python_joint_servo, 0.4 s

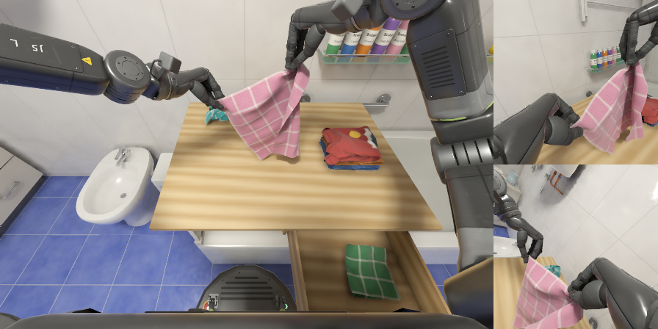R joints 81 35 -39 106 67 -85 21, 517 -101 1180, 25 19 -95, 76 58 31, 0, tips 14 42 124, 22 49 125, 4 48 127, -13 47 121, -28 49 109. L joints 140 35 -147 111 -11 -4 170, 520 70 1075, 8 -57 -82, -93 26 -27, 0, tips 14 -40 125, 21 -52 126, 4 -51 126, -12 -47 121, -28 -49 110. Torso joints 283. Base. Head 0 50. Camera 93 0 1365, 61 0 -80, 0 -100 0
right.servo_j([1.407, 0.605, -0.676, 1.853, 1.173, -1.477, 0.366])
right.gripper.move(0.000)
right.move_thumb(0.014, 0.042, 0.124)
right.move_index(0.022, 0.049, 0.125)
right.move_middle(0.004, 0.048, 0.127)
right.move_ring(-0.013, 0.047, 0.121)
right.move_little(-0.028, 0.049, 0.109)
left.servo_j([2.439, 0.614, -2.557, 1.941, -0.194, -0.072, 2.959])
left.gripper.move(0.000)
left.move_thumb(0.014, -0.040, 0.125)
left.move_index(0.021, -0.052, 0.126)
left.move_middle(0.004, -0.051, 0.126)
left.move_ring(-0.012, -0.047, 0.121)
left.move_little(-0.028, -0.049, 0.110)
torso.move(0.283)
base.move(0.000, 0.000, 0.000)
head.move(-0.001, 0.871)

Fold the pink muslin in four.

right.servo_j([1.402, 0.608, -0.686, 1.880, 1.142, -1.487, 0.414])
right.move_thumb(0.016, 0.055, 0.120)
right.move_index(0.020, 0.042, 0.122)
right.move_middle(0.005, 0.044, 0.124)
right.move_ring(-0.013, 0.048, 0.121)
left.servo_j([2.404, 0.689, -2.502, 2.045, 0.007, -0.279, 2.683])
left.move_thumb(0.016, -0.054, 0.120)
left.move_index(0.020, -0.042, 0.122)
left.move_middle(0.004, -0.046, 0.123)
torso.move(0.284)
